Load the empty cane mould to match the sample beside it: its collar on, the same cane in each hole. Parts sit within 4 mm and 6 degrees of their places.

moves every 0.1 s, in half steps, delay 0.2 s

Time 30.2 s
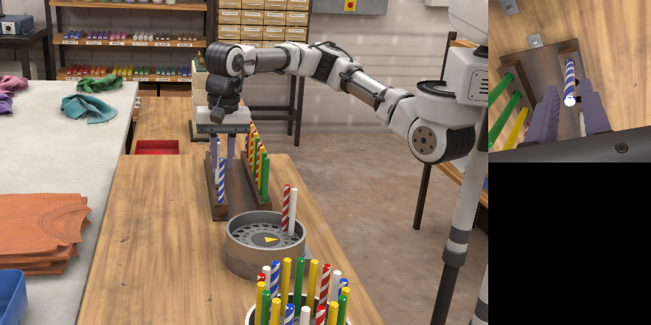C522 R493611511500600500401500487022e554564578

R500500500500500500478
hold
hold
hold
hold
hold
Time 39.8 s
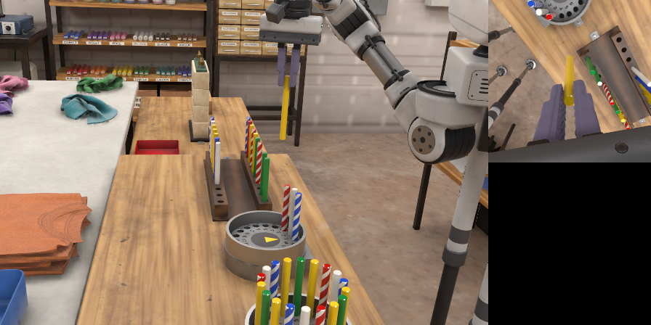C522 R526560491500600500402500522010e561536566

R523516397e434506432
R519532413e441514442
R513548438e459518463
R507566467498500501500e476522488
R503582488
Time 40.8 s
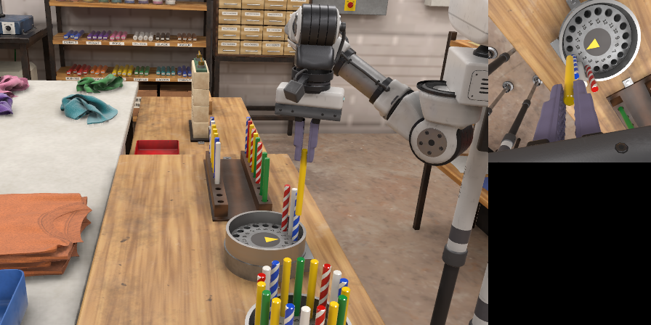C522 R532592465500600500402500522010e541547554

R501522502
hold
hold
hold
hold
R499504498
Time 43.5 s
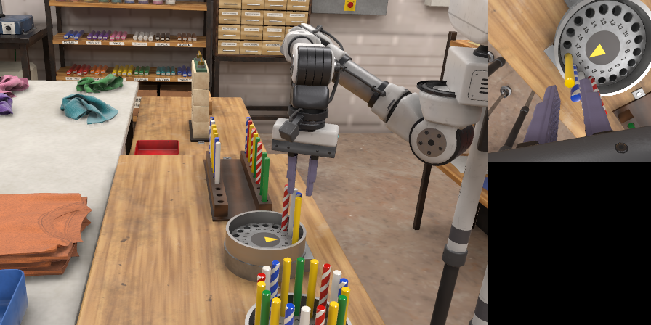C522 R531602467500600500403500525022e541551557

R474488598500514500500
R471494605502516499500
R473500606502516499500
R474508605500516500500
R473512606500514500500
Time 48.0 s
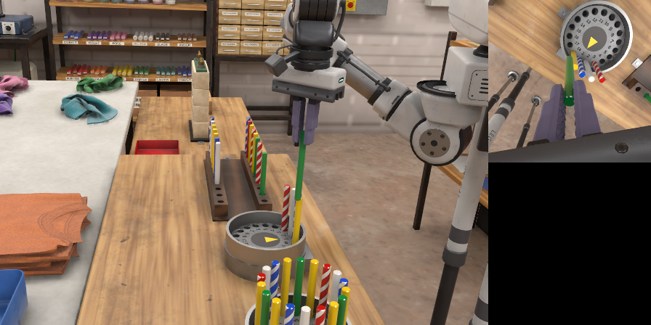C522 R530581460500600500416500554010e537546547

R498578501
R498562501
R500536500
hold
hold
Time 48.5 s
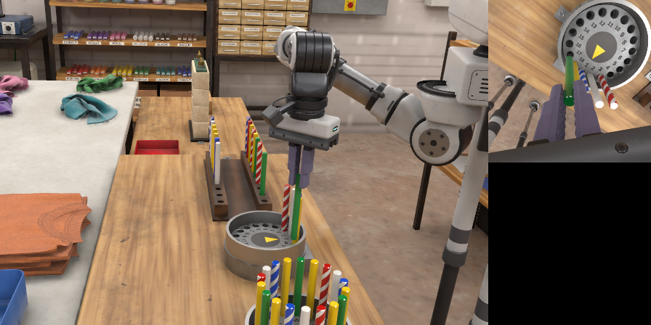C522 R530599460500600500416500554010e535553549

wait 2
R498504501
R498512501
R498520501
R500528500
R500536500
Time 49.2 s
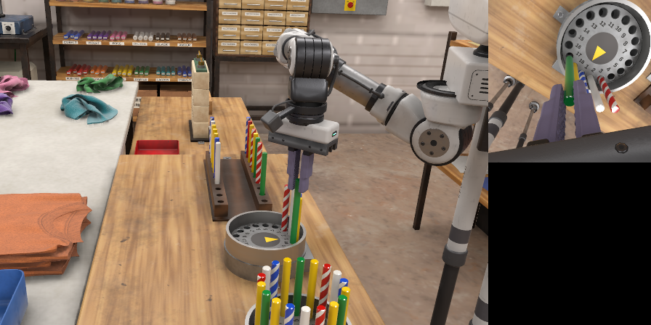C522 R530601460500600500416500554010e535554550

R500540500
R500536500
R498528501
R501516502
hold
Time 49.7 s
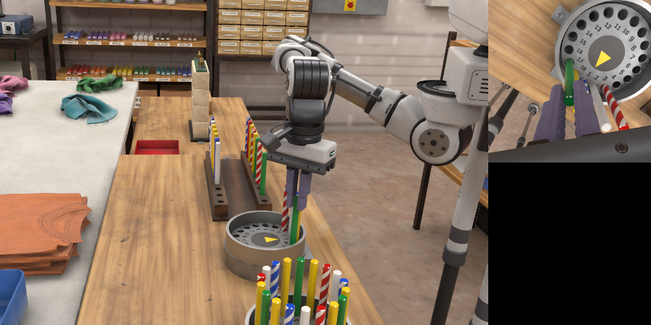C522 R530610460500600500416500554010e534558550

hold
hold
R500502500502500499512
hold
hold
hold
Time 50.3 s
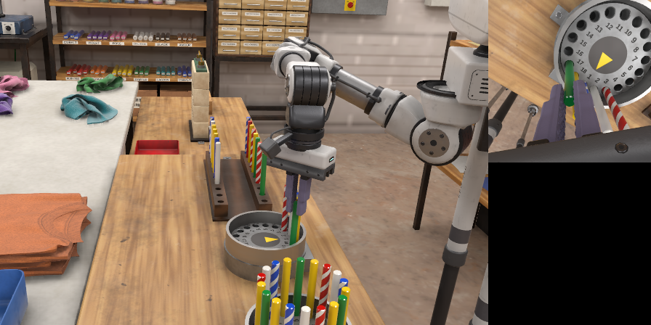C522 R530611460500600500416500554010e534558550

hold
hold
R500484500
R500456500
R497440512
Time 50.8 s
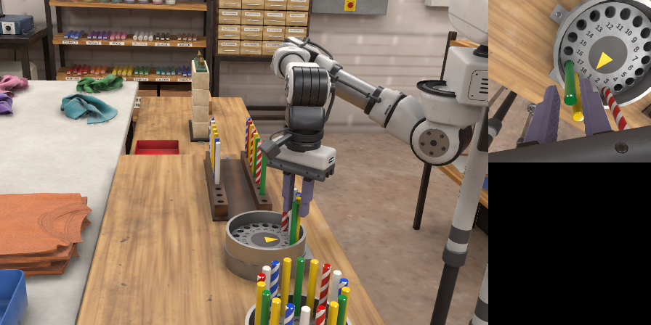C522 R530610460500600500416500554022e534558550

R494442535500504500500e521490527
R490452563500506500500
R485462589500508500500
R481472604500510500500
R482480612500510500500
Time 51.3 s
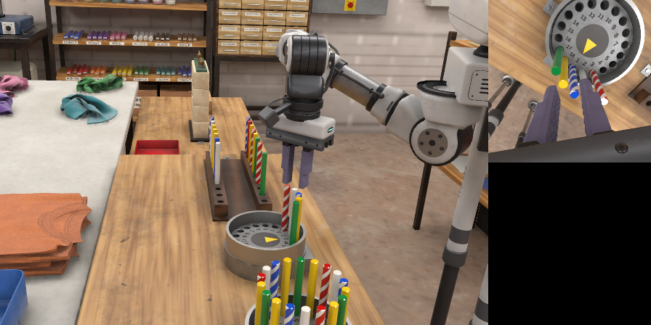C522 R528597470500600500417500556022e541555560

R482486612502510499500e575504576
R482490609502510499500e585492569
R482494609502510499500
R481500610502510499500e581502554
R479504611500510500500e585496546
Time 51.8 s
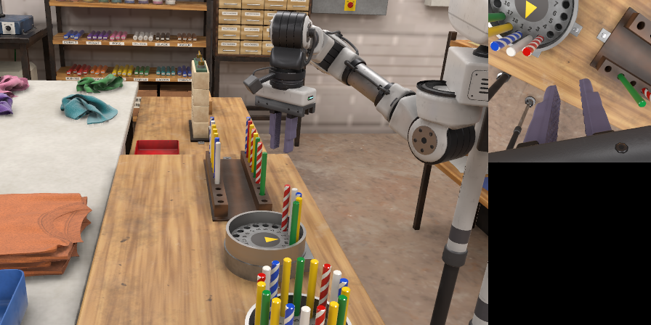C522 R523593499500600500423500564022e561558580

R481506610500510500500
R483510610500510500500e573504533
R481514610503512500500e572494526
R481516610503512500500e561504521
R481520610500510500500e550516520
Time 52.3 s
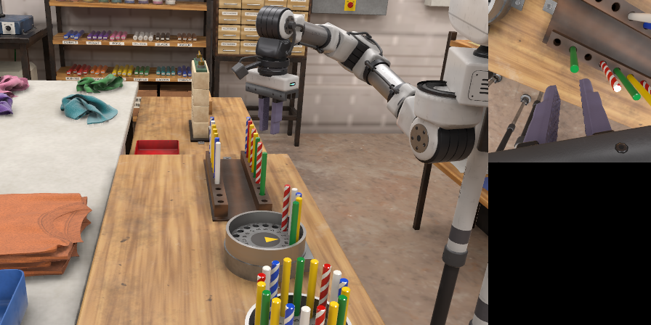C522 R517594529500600499429501571022e582558591

R482526602500510500500e550498513
R487530585501510502500e540494507
R492536559501508502500e525506506
R493544530500508500500
R497546510
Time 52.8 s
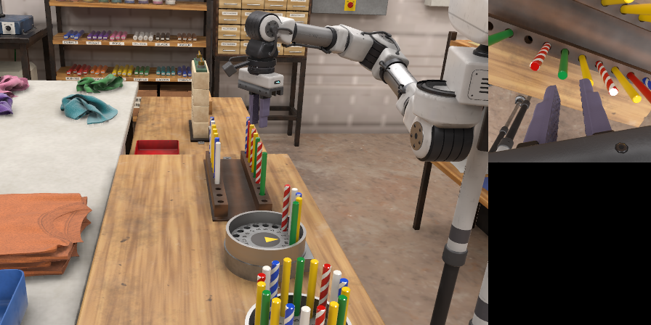C522 R513601554500600500436500577022e593560594

R501542502
R500530500
R500514500
hold
hold
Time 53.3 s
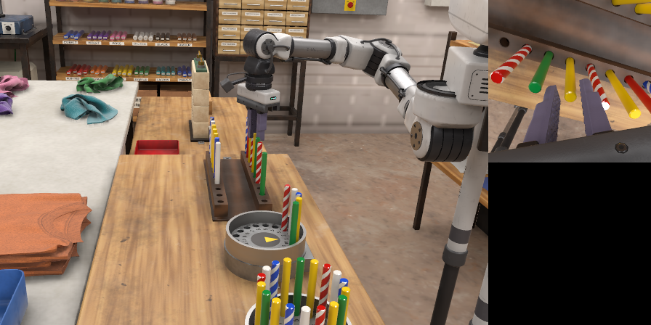C522 R512611557500600500438500579022e594564595

R500500500500500500478
hold
hold
hold
hold
hold
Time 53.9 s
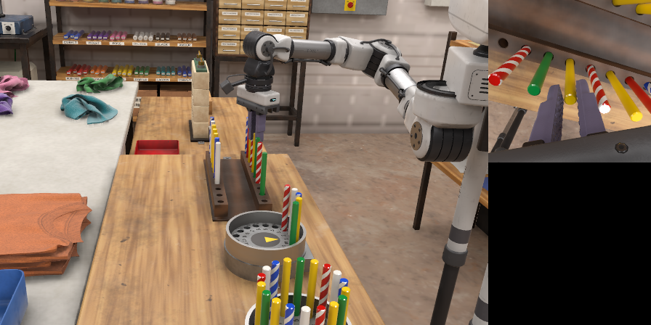C522 R512611557500600500438500579011e594564595

R500494500
R500468500
R499438498
R499410498
R502394499
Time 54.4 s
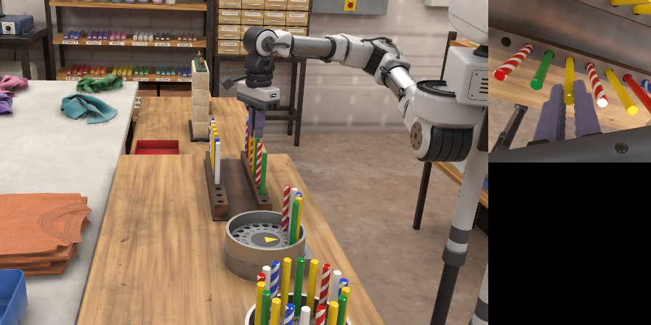C522 R512605557500600500439500579010e593561594

R500386497
R500386493
R503394478
R507406460
R508424434
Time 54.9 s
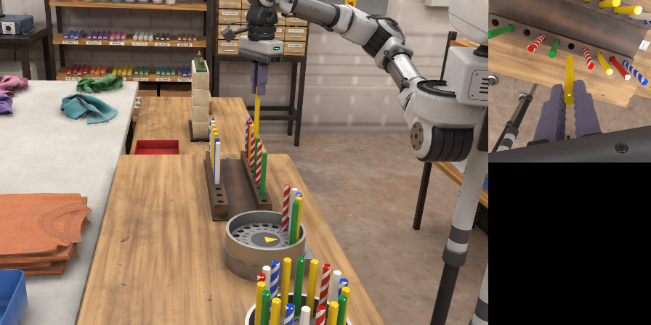C522 R513576555500600500438500579010e591547588

R509440413
R513458398
R515470391e463474471
R515480388e451488472
R514486389500500500500e439498473
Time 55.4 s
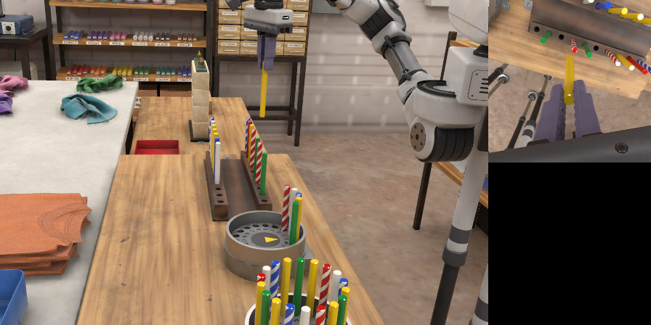C522 R516560531500600500438500579010e584536580

R514492389e437496467
R514496389e432498464
R515502388e429502459
R515506388e421508452
R514512389e428504444
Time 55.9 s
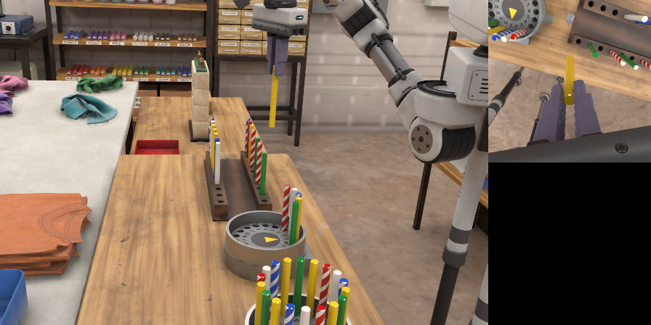C522 R520559502500600501438500579010e567535570

R514516389498500501500e427506437
R515520388e422516431
R514526389e426516426
R511534399e441510429
R512540413e444522437
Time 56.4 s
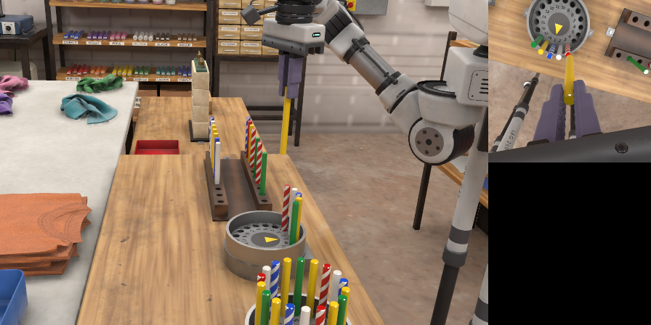C522 R524563472500600500439500579010e547538553

R509550436e453530455
R505560456e469528476
R501568479e482526496
R502576493e486530508
R500580500e488534514
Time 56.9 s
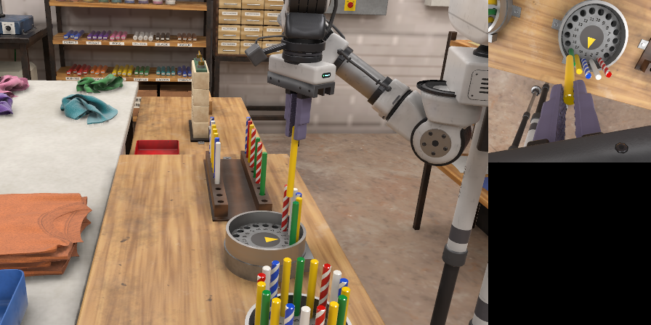C522 R526578456500600500438500579010e537544542

R498580501e488534514
R498572501e490530510
R501558502e492524506
R501532502e495514504
hold
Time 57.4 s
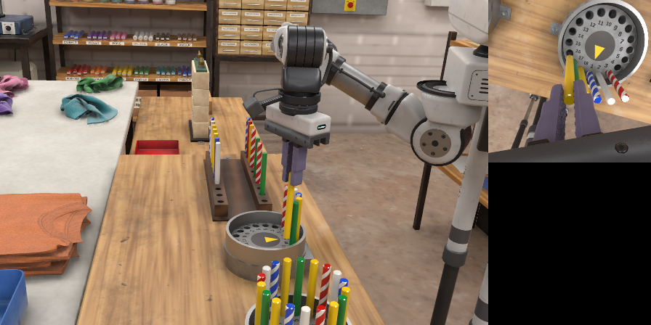C522 R527597456500600500438500579010e534552545

R500500500
hold
hold
R500504500
R501512502
R501520502
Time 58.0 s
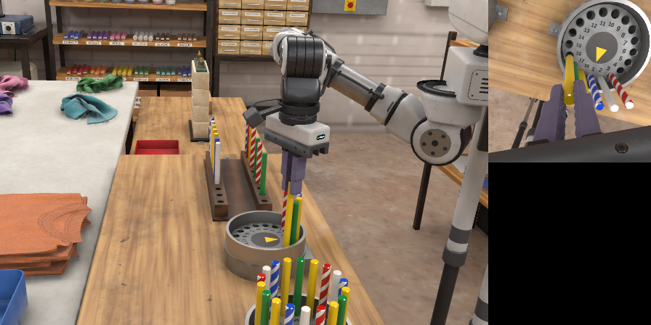C522 R527599456500600500438500579010e533553546

R500528500
R500536500
R500540500
R500536500
R500528500
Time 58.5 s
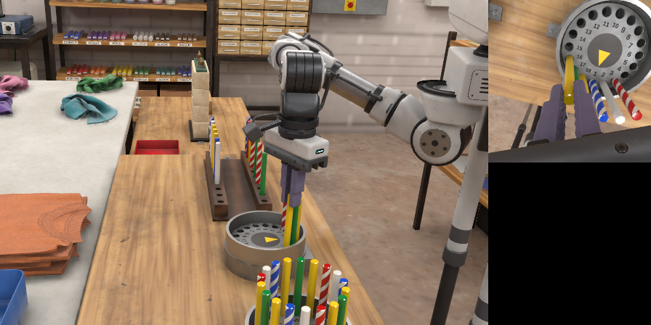C522 R527607456500600500438500579010e532556546

R500516500
hold
hold
R500502500501500502511
hold
hold
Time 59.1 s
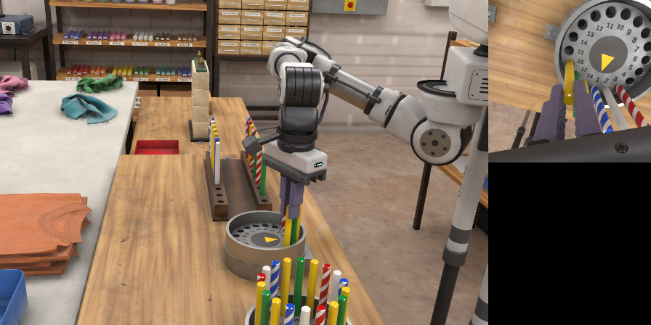C522 R527611456500600500439500579010e532557546

hold
R500484500
R500460500
R498444514500502500500
R495444536500506500500
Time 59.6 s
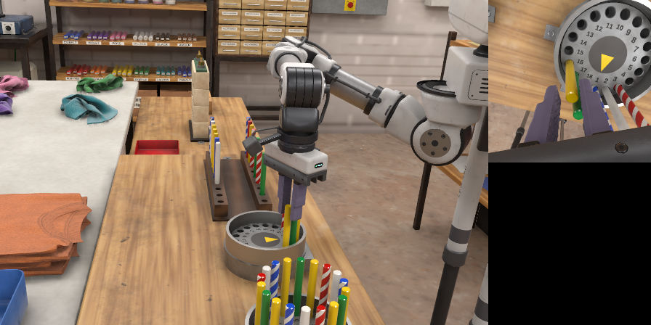C522 R527609456500600500438500579021e532556546

R492454562499508498500
R488464587502510499500e542506571
R486474604502510499500
R485482609500510500500
R485488609500512500500
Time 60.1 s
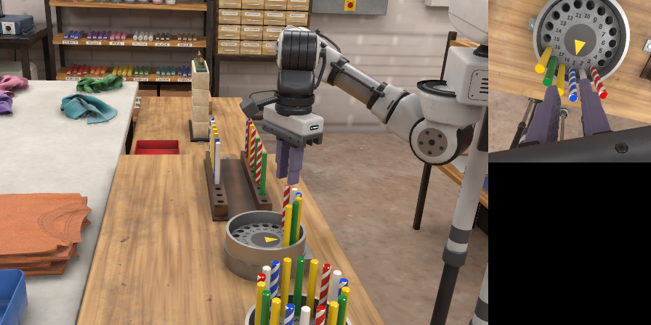C522 R524596474500600500444500583021e542555561

R487492608502512499500
R487498608502512499500e581498567
R487502608500512500500e586494560
R487506608500512500500e578508554
R484510608502512499500e581496544
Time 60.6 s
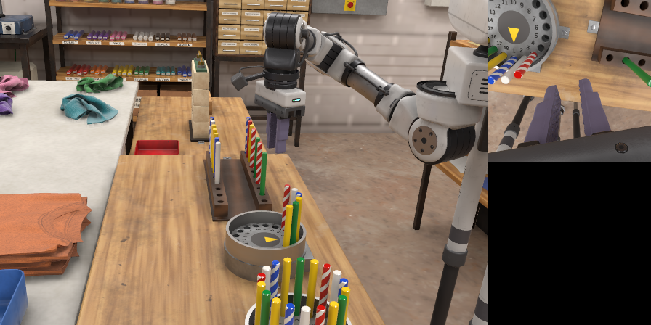C522 R520594501500600500453500588021e562557581

R485514609503510500500e579498538
R487518608501510502500e569516535
R488526600500512500500
R487532585500512500500e552506519
R490536560502510499500e543490510
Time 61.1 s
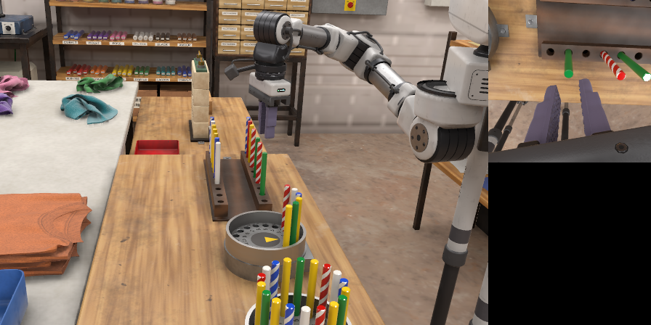C522 R516598529500600500462500593021e581561591

R496542531503508500500e525496506
R498544511501506502500
R500544503
R500532500
R500514497500500500500
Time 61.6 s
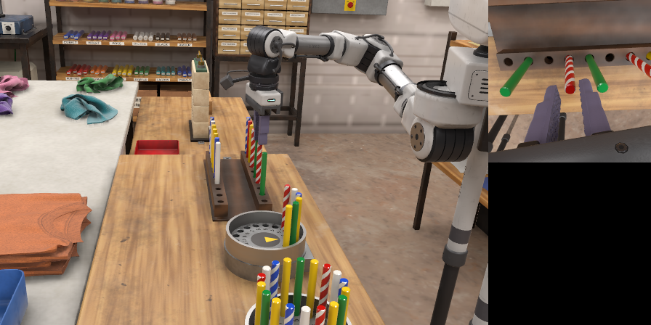C522 R515609540500600500469500595021e587562593

hold
hold
R500500500
hold
hold
R500500500500500500478
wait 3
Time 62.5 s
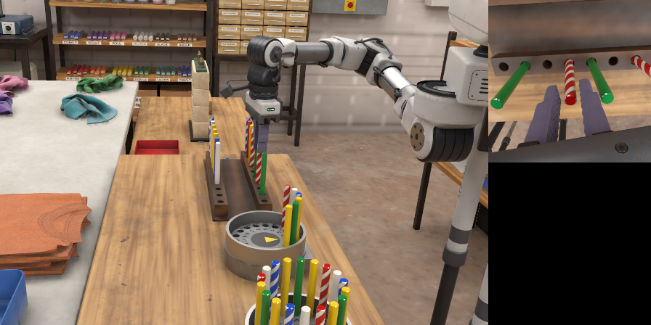C522 R515611540500600500469500595021e587563594

hold
hold
R500486500
R500462500
R500436500
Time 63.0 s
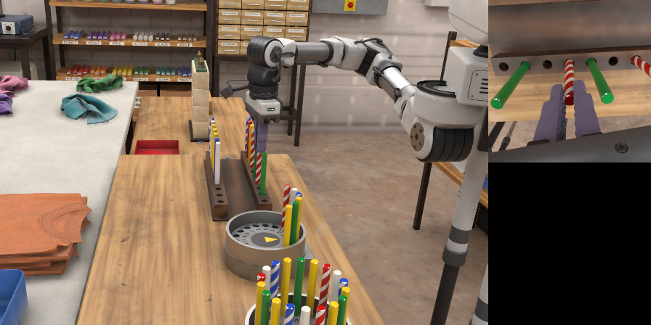C522 R515609540500600500470500595010e587562593

R500416500
R500404493
R501398482
R503402465
R505408444
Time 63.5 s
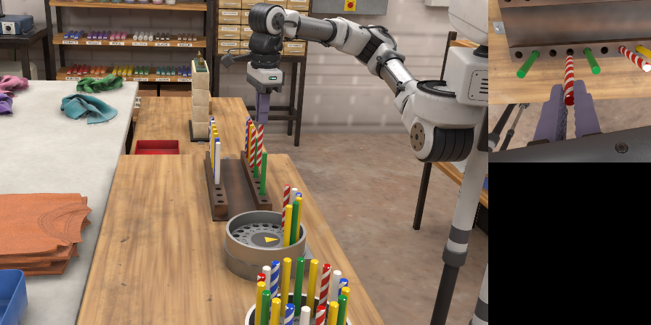C522 R515588538500600500469500595010e586552589

R507422420
R508442401e455456457
R507456394e437478460
R507464394e436480456
R507468394e434482450
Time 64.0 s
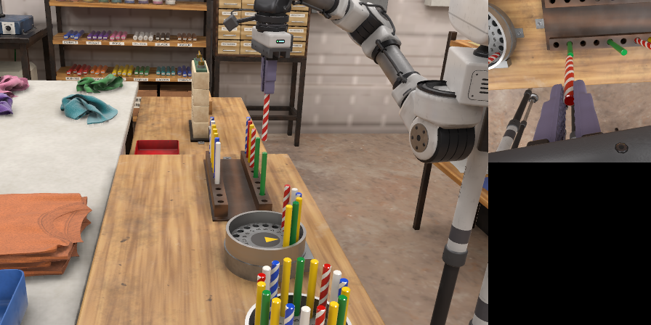C522 R517569517500600501470499595010e575540579

R509470393e428490444
R509476393e420502440
R509482393e426498436
R509490393e427500430
R509498393e439494426
